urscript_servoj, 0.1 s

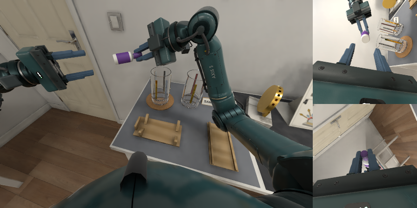R joints 56 14 -24 113 -122 88 115, 499 -8 314, 49 73 -47, -54 -16 -82, 16. L joints 33 53 -13 113 -54 52 -135, 456 156 314, 28 -96 -1, -2 0 -100, 50. Torso joints 334. Base. Head -8 45. Camera 109 -11 464, 70 -10 -71, -14 -99 0
servoj([0.9830, 0.2372, -0.4112, 1.9785, -2.1339, 1.5379, 2.0107]) # right
rq_move(218) # right
servoj([0.5722, 0.9245, -0.2327, 1.9734, -0.9360, 0.8999, -2.3585]) # left
rq_move(140) # left
set_torso([0.334])
set_base([0.000, 0.000, 0.0000])
set_head([-0.1410, 0.7882])

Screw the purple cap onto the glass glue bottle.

servoj([0.9827, 0.2376, -0.4105, 1.9803, -2.1335, 1.5380, 2.0116]) # right
rq_move(255) # right
servoj([0.5718, 0.9251, -0.2321, 1.9751, -0.9361, 0.8991, -2.3578]) # left
set_base([0.004, -0.004, 0.0206])
set_head([-0.1400, 0.7872])
